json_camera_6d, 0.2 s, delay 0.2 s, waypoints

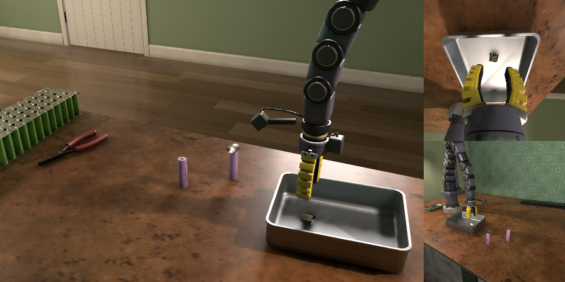R 168 70 745, 0 89 45, 44 -41 80, 40. Camera 486, 0 -89 -45
{"arm": {"position": [0.168, 0.070, 0.745], "rotation": [-0.900, -0.200, 0.387, 0.436, -0.408, 0.802], "gripper": 0.040}}

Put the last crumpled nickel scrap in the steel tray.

{"arm": {"position": [0.163, 0.050, 0.742], "rotation": [-0.900, -0.201, 0.387, 0.436, -0.408, 0.802], "gripper": 0.038}}
